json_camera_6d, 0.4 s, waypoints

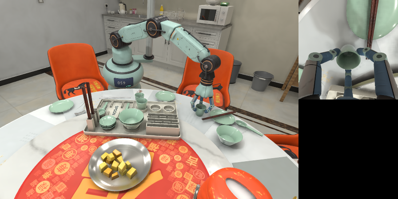R 281 47 911, -2 85 53, -24 51 -82, 48, tips 0 -31 147, 28 16 147, -28 16 147. Base. Camera 569, 2 -84 -54
{"arm": {"position": [0.281, 0.047, 0.911], "rotation": [0.970, 0.144, -0.196, -0.242, 0.512, -0.824], "gripper": 0.048, "thumb": [0.000, -0.031, 0.147], "index": [0.028, 0.016, 0.147], "middle": [-0.028, 0.016, 0.147]}, "base": [0.000, 0.000, 0.000]}

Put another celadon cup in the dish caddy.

{"arm": {"position": [0.267, 0.012, 0.888], "rotation": [0.973, 0.139, -0.184, -0.229, 0.513, -0.827], "gripper": 0.033, "thumb": [0.000, -0.020, 0.143], "index": [0.014, 0.008, 0.141], "middle": [-0.016, 0.009, 0.142]}, "base": [0.000, 0.000, 0.000]}
